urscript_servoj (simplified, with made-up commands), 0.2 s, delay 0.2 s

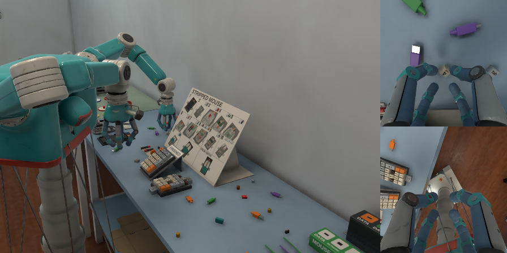R joints 105 66 -83 129 -71 81 69, 335 -185 262, 1 -1 -100, -97 -24 -1, 29, tips 0 -21 123, 22 0 123, 0 21 123, -21 0 123. L joints 63 96 -95 108 -90 52 107, 346 509 39, 1 0 -100, 15 99 0, 29, tips 0 22 123, 21 0 123, 0 -21 123, -21 0 123. Torso joints 437. Base. Camera 660 -1132 702, -11 92 -37, 99 12 1
right: servoj([1.8289, 1.1494, -1.4516, 2.2517, -1.2335, 1.4079, 1.1984])
right: rq_move(196)
right: set_thumb([0.000, -0.021, 0.123])
right: set_index([0.022, 0.000, 0.123])
right: set_middle([0.000, 0.021, 0.123])
right: set_ring([-0.021, 0.000, 0.123])
left: servoj([1.1032, 1.6695, -1.6645, 1.8901, -1.5686, 0.9025, 1.8636])
left: rq_move(196)
left: set_thumb([0.000, 0.022, 0.123])
left: set_index([0.021, 0.000, 0.123])
left: set_middle([0.000, -0.021, 0.123])
left: set_ring([-0.021, 0.000, 0.123])
set_torso([0.437])
set_base([0.000, 0.000, 0.0000])

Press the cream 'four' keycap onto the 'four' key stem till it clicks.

right: servoj([1.8281, 1.1495, -1.4522, 2.2524, -1.2347, 1.4070, 1.1988])
right: set_index([0.021, 0.000, 0.123])
right: set_middle([0.000, 0.022, 0.123])
left: servoj([1.0651, 1.6199, -1.6782, 1.8449, -1.5922, 0.8562, 1.9935])
left: set_index([0.022, 0.000, 0.123])
left: set_ring([-0.022, 0.000, 0.123])
set_base([0.000, 0.000, 0.0001])
